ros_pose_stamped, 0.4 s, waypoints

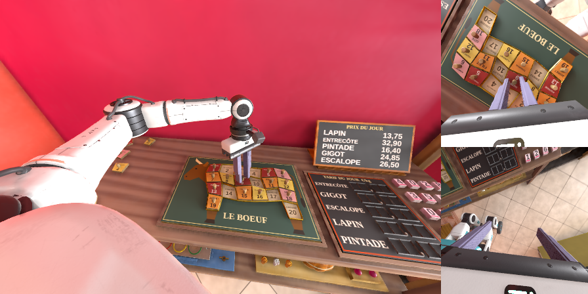R 335 -382 269, 0 0 -100, 0 -100 0, 128. L 486 200 42, -5 -16 -99, -95 32 0, 28. Base. Head 36 38. Camera 140 51 468, 64 46 -62, 59 -81 0
right_pose: {position: {x: 0.3352, y: -0.3822, z: 0.2690}, orientation: {x: 1.000, y: -0.001, z: 0.000, w: 0.000}}
right_gripper: {position: 0.1280}
left_pose: {position: {x: 0.4862, y: 0.2001, z: 0.0416}, orientation: {x: 0.579, y: -0.811, z: 0.051, w: 0.070}}
left_gripper: {position: 0.0285}
base: {forward: 0.0000, left: 0.0000, turn_left: 0.000}
head: {pan: 0.628, tilt: 0.663}

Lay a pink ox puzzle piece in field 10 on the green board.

right_pose: {position: {x: 0.3351, y: -0.3822, z: 0.2690}, orientation: {x: 1.000, y: -0.001, z: 0.000, w: 0.000}}
left_pose: {position: {x: 0.4602, y: 0.2260, z: 0.0673}, orientation: {x: 0.583, y: -0.809, z: 0.046, w: 0.064}}
head: {pan: 0.626, tilt: 0.663}
